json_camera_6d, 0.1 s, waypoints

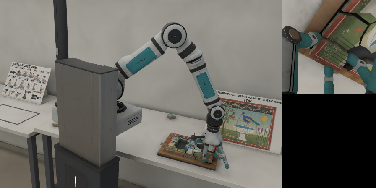R 338 311 1293, -5 93 36, 62 -25 75, 57, tips 0 -33 146, 107 -35 133, 23 32 147, -22 29 146, -107 -35 133. Base. Camera 746, 5 -94 -33
{"arm": {"position": [0.338, 0.311, 1.293], "rotation": [-0.786, -0.259, 0.562, 0.617, -0.254, 0.745], "gripper": 0.057, "thumb": [0.000, -0.033, 0.146], "index": [0.107, -0.035, 0.133], "middle": [0.023, 0.032, 0.147], "ring": [-0.022, 0.029, 0.146], "little": [-0.107, -0.035, 0.133]}, "base": [0.000, 0.000, 0.000]}

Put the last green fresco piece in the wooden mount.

{"arm": {"position": [0.338, 0.313, 1.294], "rotation": [-0.786, -0.259, 0.562, 0.617, -0.254, 0.745], "gripper": 0.059, "thumb": [0.000, -0.034, 0.146], "index": [0.107, -0.035, 0.132], "middle": [0.024, 0.033, 0.147], "ring": [-0.022, 0.030, 0.146], "little": [-0.107, -0.035, 0.133]}, "base": [0.000, 0.000, 0.000]}
